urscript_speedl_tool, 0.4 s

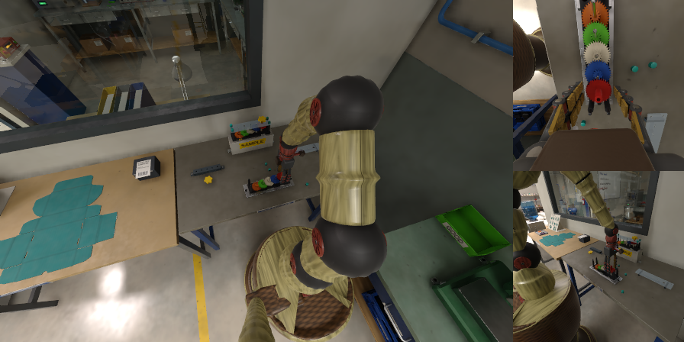R 140 805 490, 0 100 -1, -28 1 96, 65. Base. Camera 891, 0 84 54, 100 0 0

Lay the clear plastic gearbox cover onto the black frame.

speedl(in_tool([-0.049, 0.035, -0.120, 0.00, 0.00, 0.00]), a=5)
rq_move(114)
set_base([0.000, 0.000, 0.000])
